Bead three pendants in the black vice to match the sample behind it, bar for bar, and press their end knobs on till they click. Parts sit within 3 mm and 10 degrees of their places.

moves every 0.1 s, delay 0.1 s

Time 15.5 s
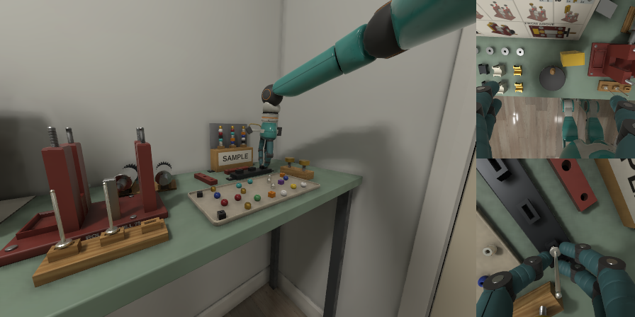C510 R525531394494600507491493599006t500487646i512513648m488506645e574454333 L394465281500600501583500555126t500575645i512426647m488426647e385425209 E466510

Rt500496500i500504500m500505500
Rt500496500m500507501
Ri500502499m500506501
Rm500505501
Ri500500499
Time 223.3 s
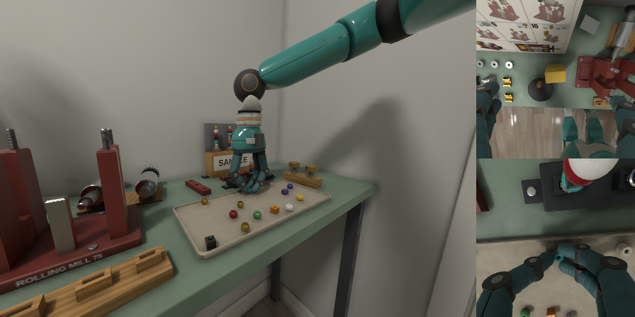C511 R507537344500600500584500554007t500488645i512512646m488512646e575448332 L395467282500600501584500555126t500575645i512426647m488426647e385426210 E466510

Rt500496501
hold
hold
Rt500504500i500497500m500496500
Rt500505500i500496500m500495500
Rt500505500m500495500
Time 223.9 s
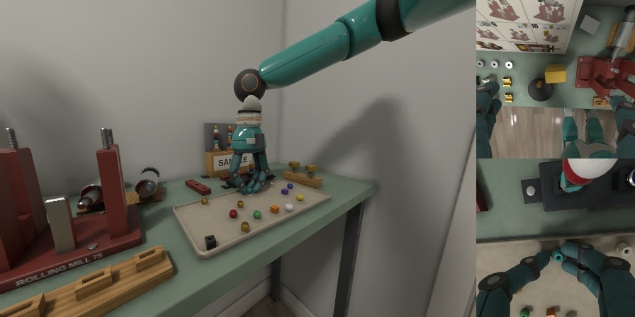C511 R507537344500600500584500554008t500487645i512512646m488512647e575448332 L395467282500600501583500555126t500575645i512426647m488426647e385426210 E466510

Rt500505500i500496500m500495500
Rt500500499i500495500m500495500
Rt500499500m500494500
Ri500494500
Rt500502499i500499499m500498499
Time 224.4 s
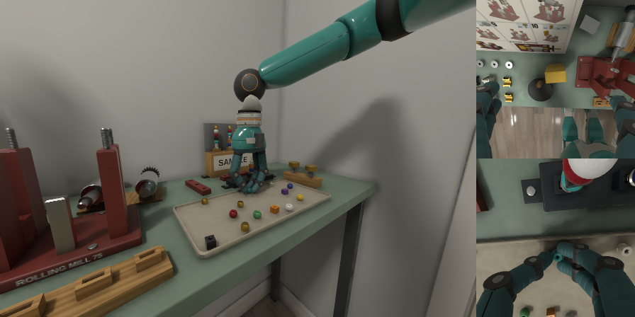C511 R507537344500600500584500554004t500487646i512509647m488507647e575448332 L395467282500600501583500555126t500575645i512426647m488426647e385426210 E466510

Rt500507498i500497499m500497498
Ri500498498
Ri500497499
Rm500497499
hold
